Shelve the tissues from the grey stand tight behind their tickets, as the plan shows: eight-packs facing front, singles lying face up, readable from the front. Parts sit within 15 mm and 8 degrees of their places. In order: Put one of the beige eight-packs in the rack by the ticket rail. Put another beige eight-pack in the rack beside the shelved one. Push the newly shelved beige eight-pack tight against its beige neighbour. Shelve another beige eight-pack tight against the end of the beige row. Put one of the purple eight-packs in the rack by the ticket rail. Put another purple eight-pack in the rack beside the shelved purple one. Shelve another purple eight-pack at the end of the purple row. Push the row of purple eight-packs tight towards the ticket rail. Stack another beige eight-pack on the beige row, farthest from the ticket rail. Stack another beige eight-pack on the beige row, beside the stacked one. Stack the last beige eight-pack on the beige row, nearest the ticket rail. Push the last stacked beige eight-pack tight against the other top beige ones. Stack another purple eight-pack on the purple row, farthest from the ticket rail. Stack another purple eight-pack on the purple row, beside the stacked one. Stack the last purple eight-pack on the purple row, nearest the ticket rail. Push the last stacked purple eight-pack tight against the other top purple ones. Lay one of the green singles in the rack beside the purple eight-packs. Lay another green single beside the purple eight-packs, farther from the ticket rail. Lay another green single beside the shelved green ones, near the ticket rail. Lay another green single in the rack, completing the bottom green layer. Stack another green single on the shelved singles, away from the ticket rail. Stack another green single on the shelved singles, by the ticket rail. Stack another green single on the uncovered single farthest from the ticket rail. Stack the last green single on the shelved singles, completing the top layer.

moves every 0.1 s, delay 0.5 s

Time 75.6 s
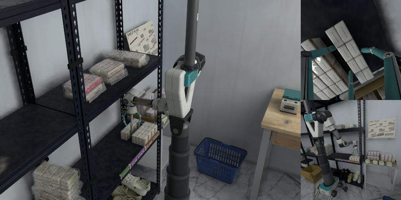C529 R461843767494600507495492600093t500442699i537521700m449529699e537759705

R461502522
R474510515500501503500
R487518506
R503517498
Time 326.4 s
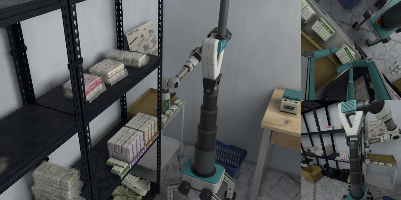C529 R527838802501600500483500401076t500451699i469482657m457525699e594734854

hold
R499508499
R499517499500500501500
R499525499
R500526499
R500519500
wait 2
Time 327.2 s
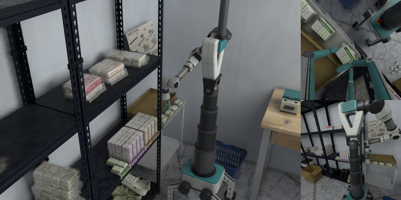C529 R526839802500600500484500401076t500451699i469482657m457525699e594734854

hold
hold
hold
Rt500509500m508495500
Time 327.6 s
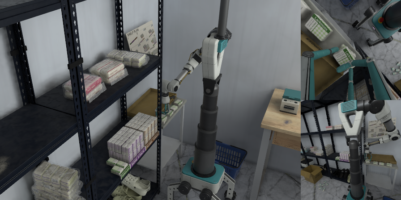C529 R526846802500600500484500401076t500451699i469482657m457525699e594737851

hold
hold
Rt500507500m507494500
Rt500510499m510491499
Rt500513499m513487499
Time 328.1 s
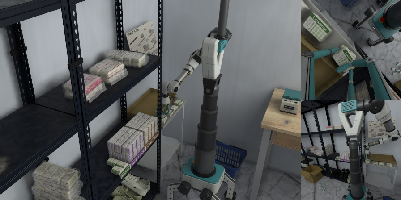C529 R526848802500600500484500401076t500451699i469482657m457525699e594737851

Rt500514499m515484498
Rt500515498m517480496
Rt500516497m517477495
hold
hold
